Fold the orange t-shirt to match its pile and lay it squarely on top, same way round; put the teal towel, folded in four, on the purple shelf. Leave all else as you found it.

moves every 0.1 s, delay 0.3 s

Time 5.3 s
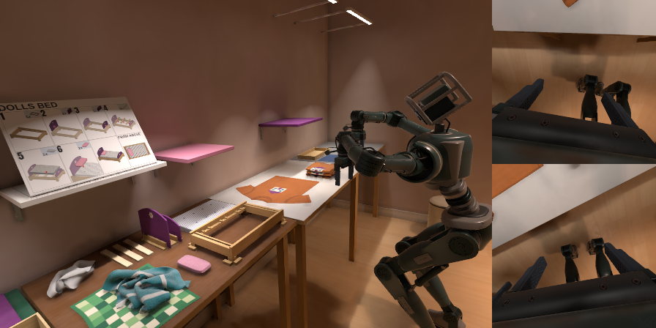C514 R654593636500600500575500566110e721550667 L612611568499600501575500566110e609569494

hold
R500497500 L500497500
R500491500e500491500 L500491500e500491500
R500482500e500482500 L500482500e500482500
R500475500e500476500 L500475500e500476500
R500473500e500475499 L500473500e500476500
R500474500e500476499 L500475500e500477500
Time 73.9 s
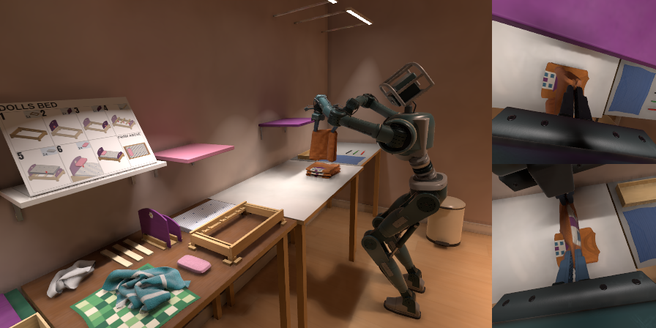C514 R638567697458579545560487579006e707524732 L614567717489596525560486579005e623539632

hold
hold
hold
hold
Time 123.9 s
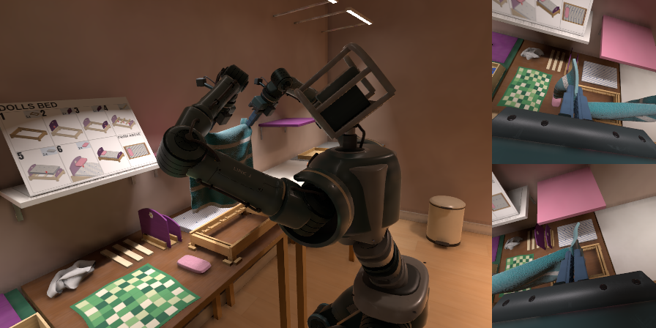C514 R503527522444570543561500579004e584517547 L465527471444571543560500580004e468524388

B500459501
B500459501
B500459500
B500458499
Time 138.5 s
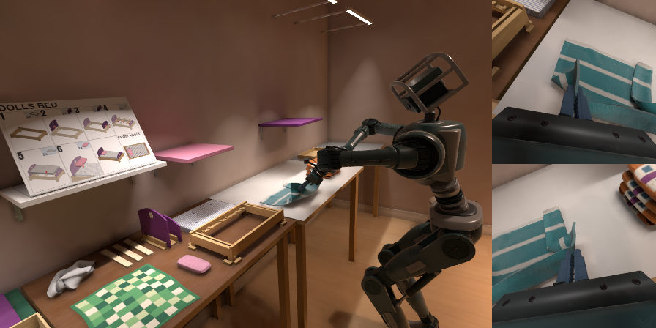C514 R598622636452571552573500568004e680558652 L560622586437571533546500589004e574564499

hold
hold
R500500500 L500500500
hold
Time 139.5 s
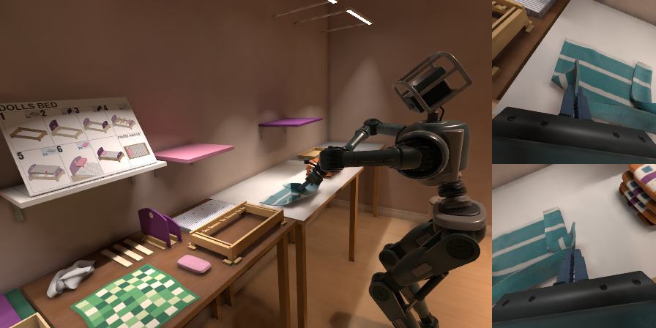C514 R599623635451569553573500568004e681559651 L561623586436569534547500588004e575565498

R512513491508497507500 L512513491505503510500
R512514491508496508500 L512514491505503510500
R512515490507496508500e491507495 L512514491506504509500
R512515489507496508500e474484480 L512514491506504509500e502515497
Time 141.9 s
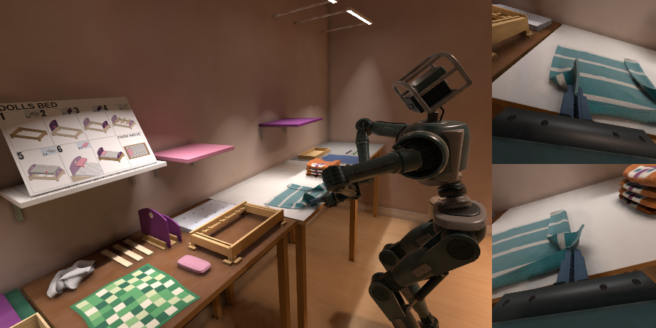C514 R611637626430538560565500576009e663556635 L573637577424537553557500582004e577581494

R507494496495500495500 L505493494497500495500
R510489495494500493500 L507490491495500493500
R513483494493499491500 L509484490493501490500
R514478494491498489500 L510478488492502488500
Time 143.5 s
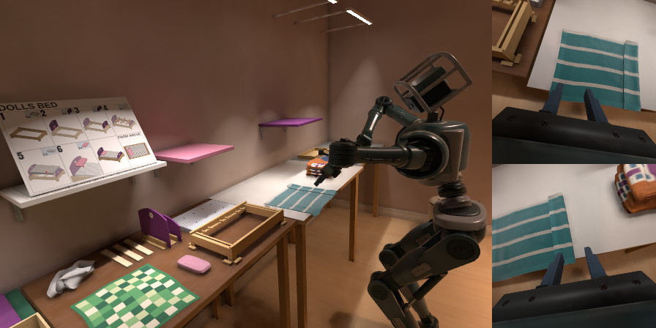C514 R621610623450578538561500580040e694528647 L579610567450578538561500579040e578554478

B503500500
B513498500
B527496500
B541495499
B552494499
B559492499
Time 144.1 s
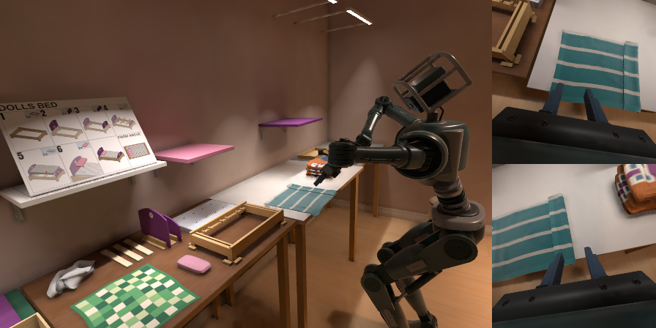C514 R620609625450578539561500579040e690528651 L577609569450577539561500579040e574554482

B563491499
R500500501 B563492499
B559493499
B552493500
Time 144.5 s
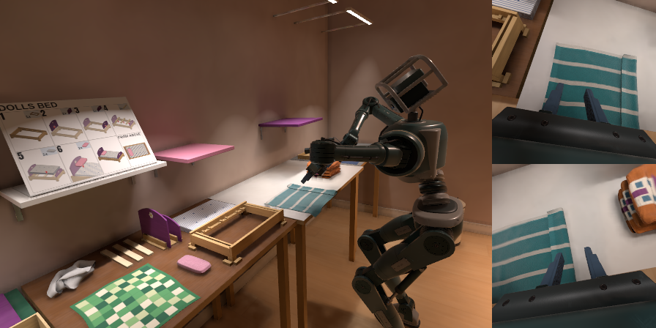C514 R604610641450578539561500579040e674528668 L561610585450578539561500579040e557554499

B542494500
B530496500
B516498499
hold
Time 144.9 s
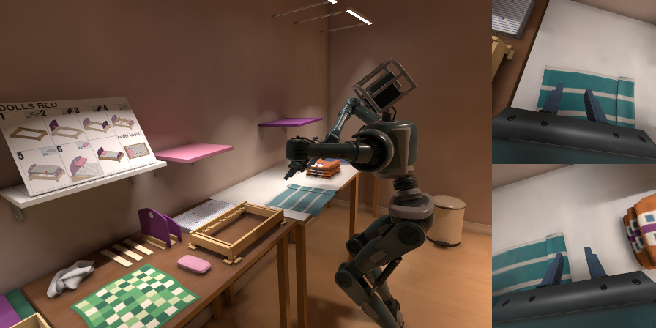C514 R587610658450578538561500579040e658528683 L544610603450578538561500579040e541554515

hold
hold
hold
hold
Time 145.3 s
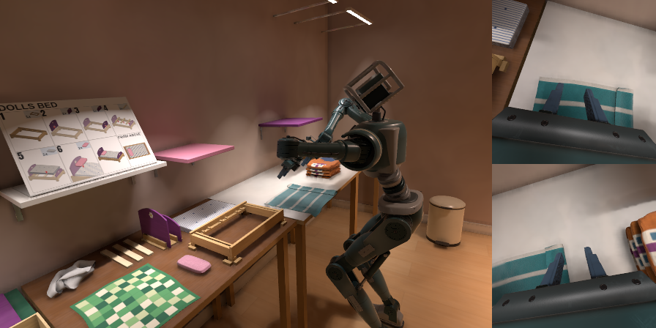C514 R583610663450578539561500579040e655528686 L540610607450578539561500579040e538554518

hold
R505501491499500498510 L499501504499500498510
R511502481497500496500 L498501509497500496500
R516504469495500493500 L498502514495500493500
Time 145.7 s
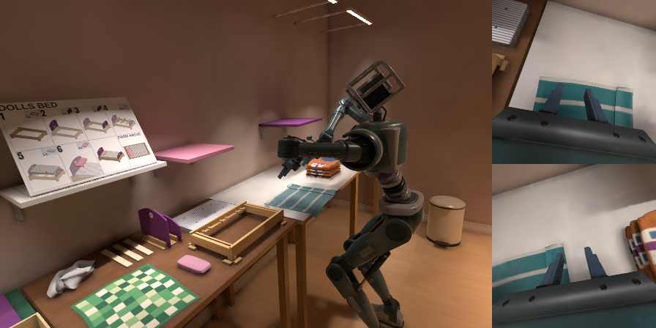C514 R583610662450578539561500579040e655528686 L540610607450578539561500579040e538554518

R519506462493500492500 L499504518493500492500
R519508458493500491500 L499506520493500491500
R517510457493500490500e477498485 L501506520493499490500
R514511457493500490500e475500484 L503507519493499490500
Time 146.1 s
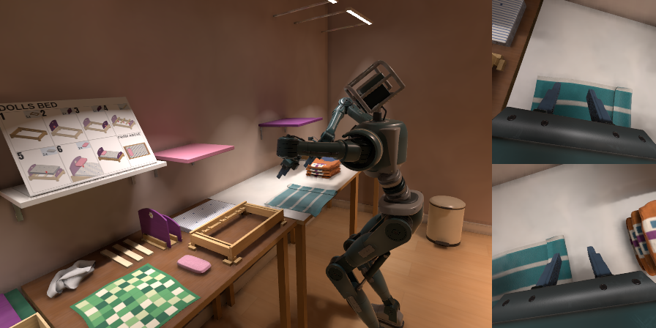C514 R588611653456583534561500579050e651526684 L539610611456583534561500579050e537553525

R511511459492500490500e476504485 L504508519493500490500
R508513460492500490500e476507487 L505510519493500490500
R506514460491500489500 L507512519492500489500
R504516459491500489500 L509516518491500489500
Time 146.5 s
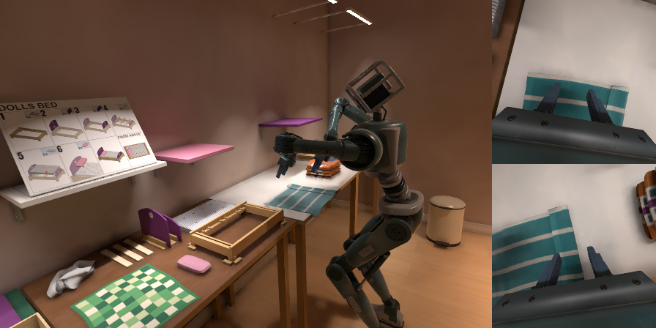C514 R594615635468591526561499579050e641527677 L540613620468591524561500580050e537553536

R501518459491499488500 L510521518491500488500
R499521459491499488500 L512525518492500488500
R497522461490500488500 L512527518492500488500
R497520468492500490500 L511524515493500490500
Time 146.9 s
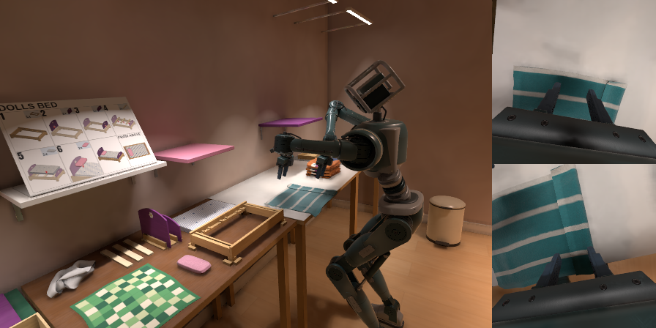C514 R596621618483597514561500579050e630533671 L543619627483598513561501579050e538556549

R497514477494500493500 L508518511495500493500e506510520
R498507487 L505510505e504502512
Re498501497 L502503502499500499500e501500504
hold
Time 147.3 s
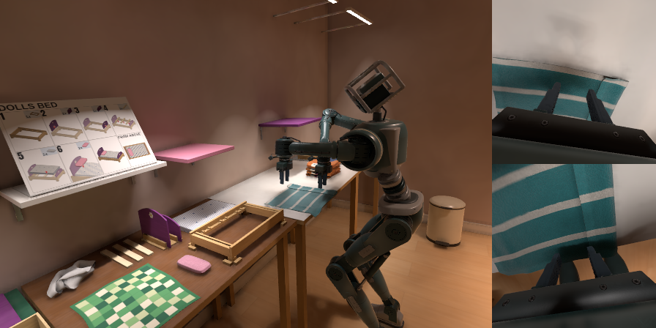C514 R595630604499600502561499579050e621544665 L548629634499600501561500579050e541563560

L499499500
hold
hold
hold
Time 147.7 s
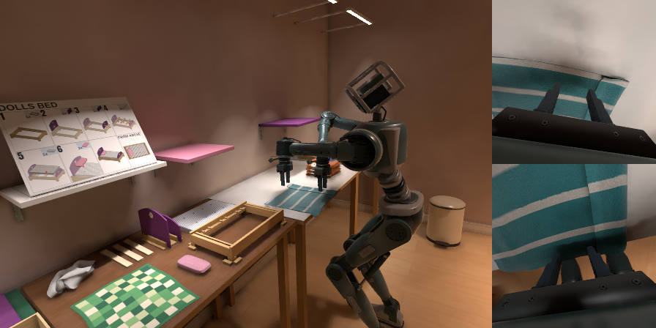C514 R595631602500600500561500579050e620544665 L549631635500600500561500579050e541563562

L499500500
hold
hold
hold
R499505499 L500504499
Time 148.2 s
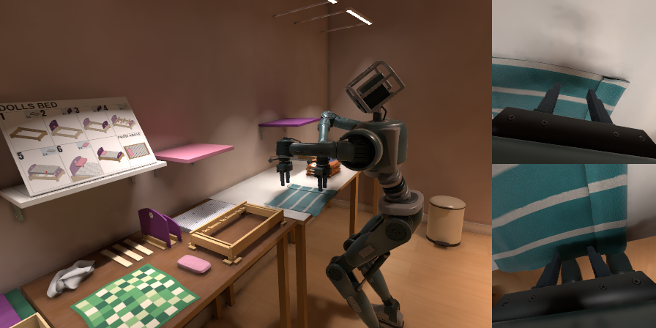C514 R595631602500600500561500579050e620544665 L548631635500600500561500579050e541563561

R499510499 L500509498
R499515498 L500515498
R499518497 L499519498
R499520498 L499521499
R500520499 L500521499
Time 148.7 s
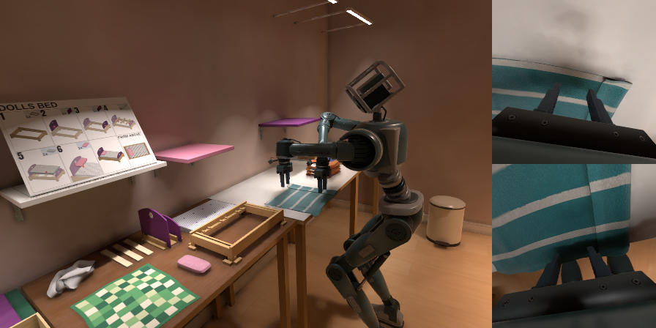C514 R594634601500600500561500579050e619546664 L548634634500600500561500579050e541565561

R500516500 L501516500
R500512500 L500512500
L500506500
hold
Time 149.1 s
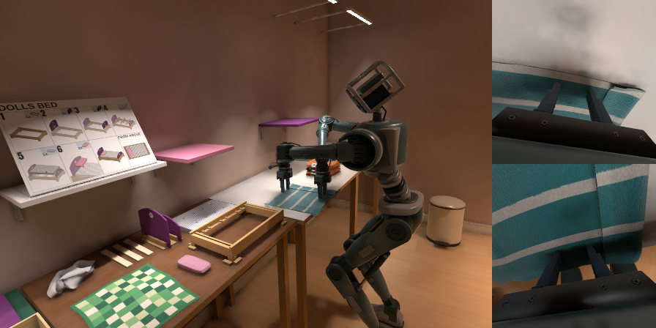C514 R594642601500600500561500579050e617551662 L548643634500600500561500579050e541569562

L500504500
hold
R500503500500500500490 L500504500500500500490
R500503500500500500490 L500504500500500500490
R500502500499500500490 L500503500500500500490
R500502500499500499490 L500504499500500500490
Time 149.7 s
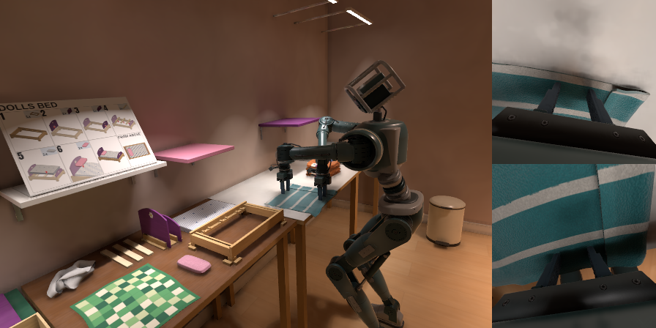C514 R594643601500600500561500579050e617552662 L548643634500600500561500579050e541570562

R500503500500500499490 L500504499500500500490
R500503500500500500490 L500504499499500500490
R500502500500500500490 L500504499499500499490
R500502501500500500490 L500504499500500499490
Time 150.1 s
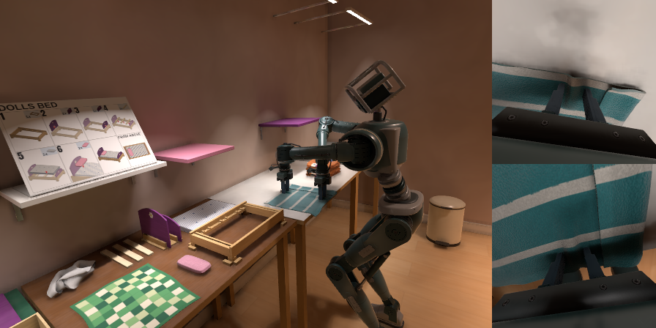C514 R594643600500600500561500579030e617552662 L548643634500600501561500579030e541570562

R500503501500500500490 L500504499500500500490
R500503501500500500493 L500504499499500500493
R500502501500500500493 L500504499499500500494
R500503500500500500495
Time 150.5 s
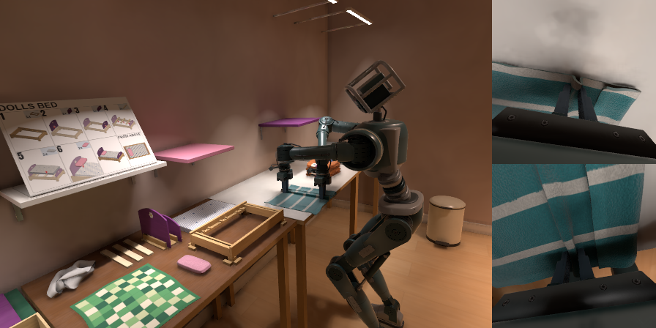C514 R594643600500600500561500579013e617552662 L548643634500600501561499579013e541570562

R500503500
hold
hold
hold
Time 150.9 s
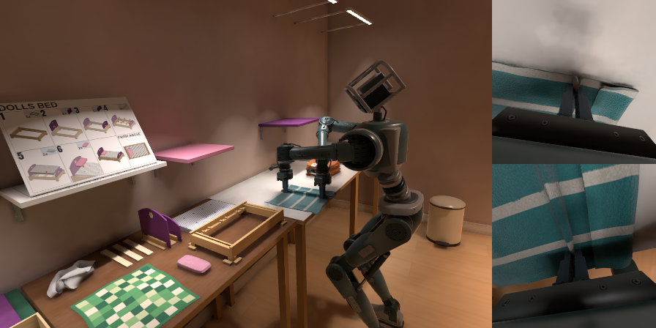C514 R594643600500600500561500579005e617552662 L548643634500600500561500579007e541570562

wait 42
R500496501 L499496499
R500488501 L499488499
R499477501 L499477501e498484499
R499469501 L499468502
R499465502e509478505 L499464502
R499465502e510478506 L498464502
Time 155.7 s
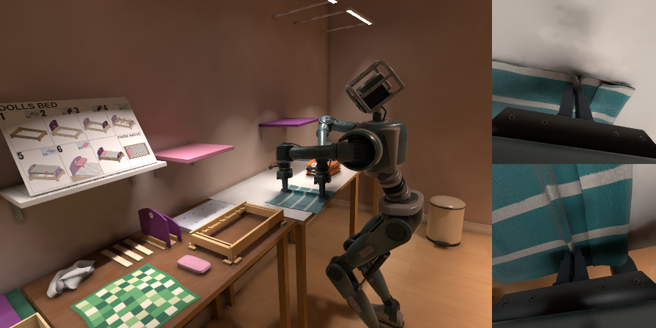C514 R594638601500600500561500579005e618549663 L548638634500600500561500579007e541567561

R498465502e510481505 L499465503
R498466504e511482505 L499466504501500500500
R499465506501500501500e512481506 L500465507501500501500
R501464508e514482508 L500464509501500502500
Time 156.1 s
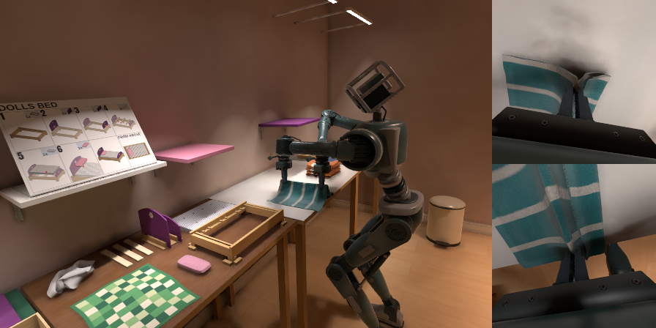C514 R593623601500600500561500579005e622540665 L548624635500600500561500579007e541559561

R502465511501500502500e516482508 L502464512501500502500
R503466513 L502466513
R503468514502500501500 L503468514501500501500
R504471515502500501500 L504472515501500502500
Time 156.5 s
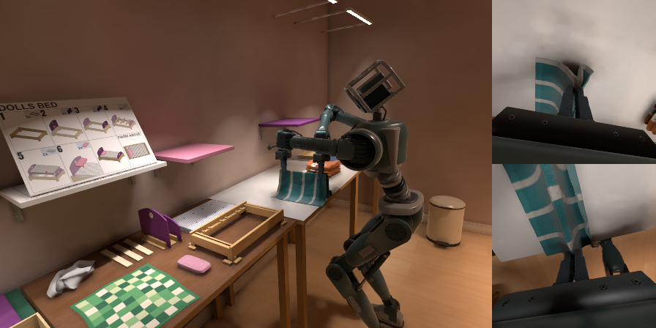C514 R594609605498600501561500579005e628533668 L548609639498600502561500579007e543552563

R506475517502500501500 L507475517503500501500
R508477520503500500500 L508478520504500500500
R511480523504500499500 L510479523504500500500
R513481526504500500500 L513481526504500500500
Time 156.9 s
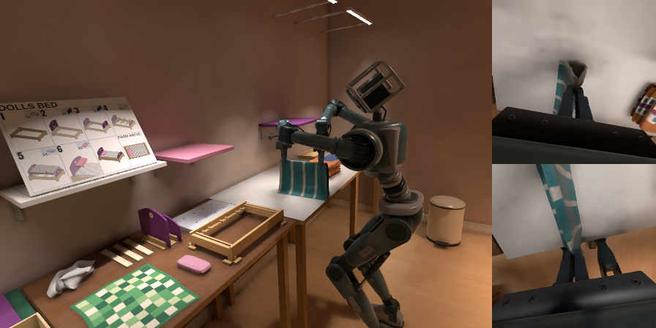C514 R596596611496600504561500580005e636527673 L550596645496600504561499579007e546547568

R515483530504500500500 L516483530504500500500
R516485531504500499500e528493514 L516485531504500500500e519492524
R514489526504500499500 L514489527504500500500
R512493519 L511493520
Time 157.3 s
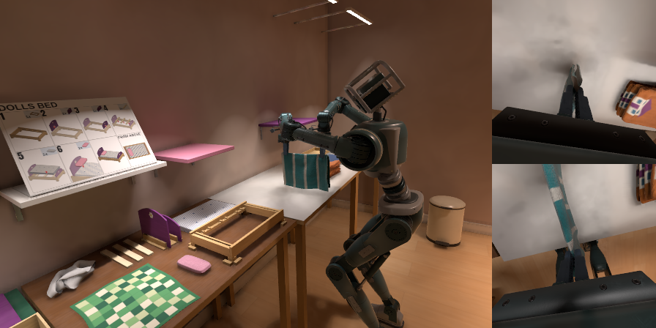C514 R601588622496600509561495579005e645524679 L555588655497600509561495579007e552544576

R506497511502500500500 L506497511502499500500
hold
L499500500501500500500
hold
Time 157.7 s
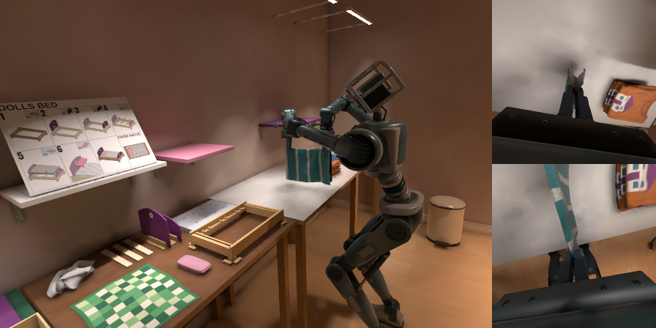C514 R606585630497599513560492579005e654523683 L560585664497599513561492579007e558542583

hold
hold
hold
hold
